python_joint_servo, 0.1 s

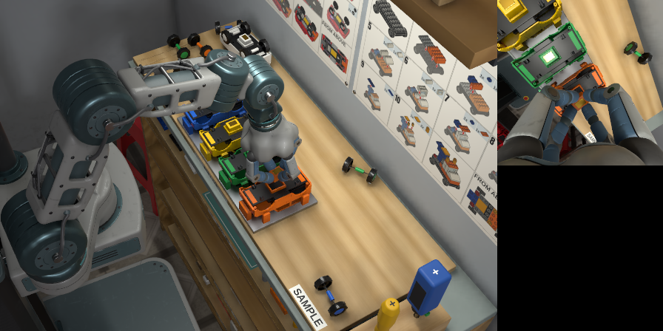R joints 116 -122 23 93 3 55 77, 438 -109 135, 17 -1 -99, 29 -96 6, 14, tips 0 -16 157, 21 0 156, 0 17 156, -21 0 156. Torso joints 544. Base. Camera 51 -813 1135, 26 57 -78, 91 -42 0
arm.servo_j([2.023, -2.138, 0.394, 1.622, 0.052, 0.954, 1.345])
arm.gripper.move(0.014)
arm.move_thumb(0.000, -0.016, 0.157)
arm.move_index(0.021, 0.000, 0.156)
arm.move_middle(0.000, 0.017, 0.156)
arm.move_ring(-0.021, 0.000, 0.156)
torso.move(0.544)
base.move(0.000, 0.000, 0.000)

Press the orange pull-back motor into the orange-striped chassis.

arm.servo_j([1.997, -2.119, 0.395, 1.652, 0.052, 0.926, 1.352])
arm.gripper.move(0.000)
arm.move_thumb(0.000, 0.002, 0.146)
arm.move_index(-0.006, 0.002, 0.140)
arm.move_middle(0.000, -0.008, 0.141)
arm.move_ring(0.006, 0.002, 0.140)
torso.move(0.545)
